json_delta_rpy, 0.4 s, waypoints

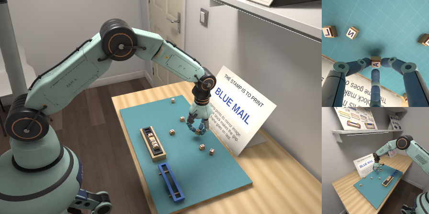R 571 -36 61, 0 1 -100, -11 99 1, 20, tips 0 -19 146, 16 11 146, -13 8 144. Base. Camera 169 -698 755, 26 76 -60, 94 -35 -3

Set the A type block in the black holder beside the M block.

{"arm": {"position": {"x": 0.0, "y": 0.0, "z": 6.0}, "rotation": {"roll": -0.4, "pitch": 0.0, "yaw": -0.3}, "grip": 0.04, "thumb": {"thumb_x": 0.0, "thumb_y": 3.9, "thumb_z": -1.4}, "index": {"index_x": -3.0, "index_y": -6.0, "index_z": -2.0}, "middle": {"middle_x": 0.2, "middle_y": 0.0, "middle_z": 0.0}}, "base": {"forward": 0.0, "left": -0.3, "turn_left": 0.0}}
